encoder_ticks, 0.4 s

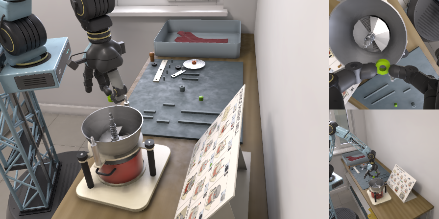R joints 42 14 -9 119 4 48 -173, 399 -401 260, 0 1 -100, -49 87 1, 18, tips 0 -24 158, 30 99 175, 0 17 160, -30 94 176. Torso joints 485. Base. Camera 494 -1170 711, 6 83 -56, 99 -12 -7
2528,2206,1946,3404,2088,2589,85,18,0,-24,158,30,99,175,0,17,160,-30,94,176,485,0,0,2048

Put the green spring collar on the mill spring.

2705,2214,2129,3389,2029,2592,84,3,0,-18,155,30,99,175,0,7,155,-30,94,176,485,0,0,2048
